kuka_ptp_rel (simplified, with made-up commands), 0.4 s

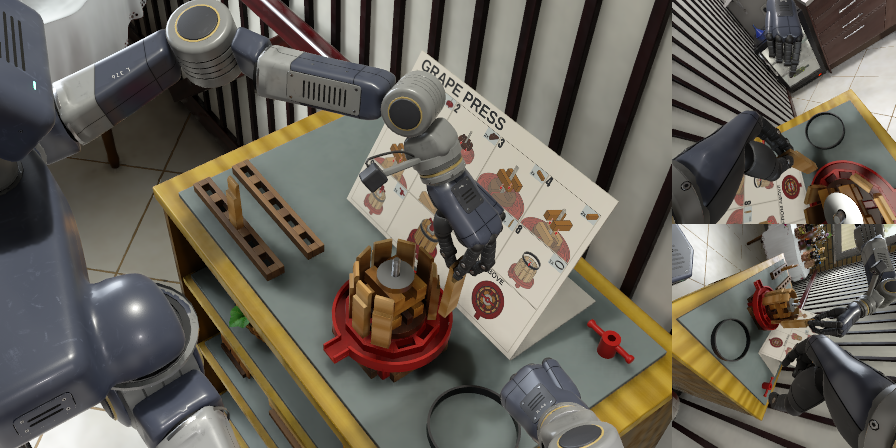R joints 87 84 -72 73 124 -86 -115, 466 -459 238, 57 1 -82, -3 100 0, 29, tips 15 16 125, 15 77 125, 6 43 74, -10 41 66, -21 39 60. L joints -16 104 -101 43 123 -59 -26, 517 -230 249, 0 1 -100, -18 98 1, 2, tips 14 -37 124, 21 -54 126, 4 -54 125, -10 -43 56, -22 -42 51. Torso joints 601. Base. Camera -27 -725 1143, 38 55 -75, 82 -57 0

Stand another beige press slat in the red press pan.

R: PTP_REL {A1 0.00, A2 0.00, A3 0.01, A4 -0.05, A5 0.01, A6 -0.03, A7 -0.03}
R: GRIP(29.0)
L: PTP_REL {A1 5.37, A2 -0.88, A3 -5.45, A4 12.39, A5 -4.91, A6 10.76, A7 12.52}
L: GRIP(0.0)
L: SET_thumb({thumb_x -1.0, thumb_y 0.4, thumb_z -0.1})
